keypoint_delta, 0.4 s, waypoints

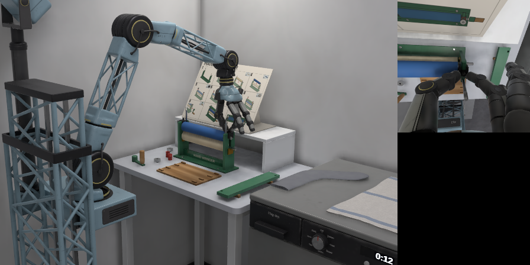R 129 561 2155, 7 100 -7, 71 -10 -70, 11, tips 0 -18 176, 30 100 175, 0 16 178, -30 96 176. Camera 754, 0 26 96, 100 0 0

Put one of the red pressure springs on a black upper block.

R500500500494501506507499493t500495500i500522485m500505500r500527482
